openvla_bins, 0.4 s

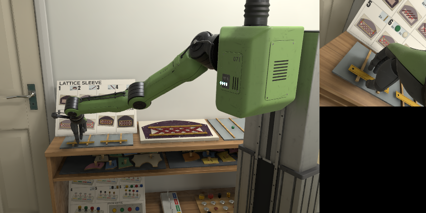R -383 151 1339, 1 94 33, -11 -33 94, 24, tips 15 27 124, 24 66 126, 6 67 126, -10 40 66. Base. Camera 548, 0 -96 -27

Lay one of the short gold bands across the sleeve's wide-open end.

129 139 131 124 128 128 65 128 128 128 128 128 128 128 128 128 128 128 128 128 128 128
